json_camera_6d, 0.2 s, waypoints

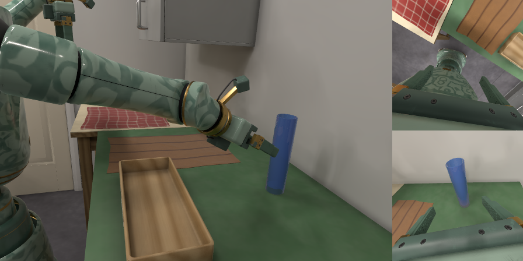R 124 25 592, 66 35 66, 59 30 -75, 110. L -385 -243 775, -6 95 32, 58 29 -76, 110. Base. Camera 357, 6 -95 -32
{"right": {"position": [0.124, 0.025, 0.592], "rotation": [0.459, -0.888, 0.004, 0.590, 0.301, -0.749], "gripper": 0.110}, "left": {"position": [-0.385, -0.243, 0.775], "rotation": [0.815, -0.143, 0.561, 0.576, 0.293, -0.763], "gripper": 0.110}, "base": [0.000, 0.000, 0.000]}

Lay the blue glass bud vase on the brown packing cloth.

{"right": {"position": [0.135, 0.029, 0.592], "rotation": [0.431, -0.902, -0.025, 0.583, 0.299, -0.755], "gripper": 0.110}, "left": {"position": [-0.386, -0.243, 0.775], "rotation": [0.815, -0.143, 0.561, 0.576, 0.294, -0.763], "gripper": 0.110}, "base": [0.000, 0.000, 0.000]}
